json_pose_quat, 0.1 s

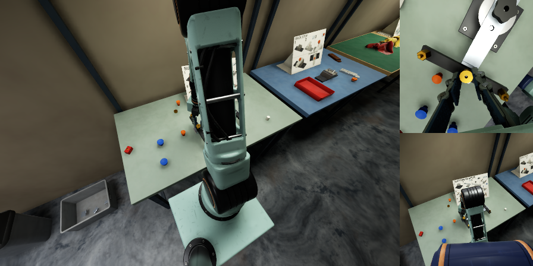R 408 -107 123, 0 0 -100, -72 -69 0, 25. Base. Head -27 55. Camera -16 102 719, 51 -26 -82, -46 -89 0
{"arm": {"position": [0.408, -0.107, 0.123], "rotation": [0.001, -0.919, 0.393, 0.001], "gripper": 0.025}, "base": [0.000, 0.000, 0.000], "head": [-0.474, 0.960]}

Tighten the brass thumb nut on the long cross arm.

{"arm": {"position": [0.409, -0.108, 0.123], "rotation": [0.001, -0.807, 0.590, 0.001], "gripper": 0.000}, "head": [-0.473, 0.960]}
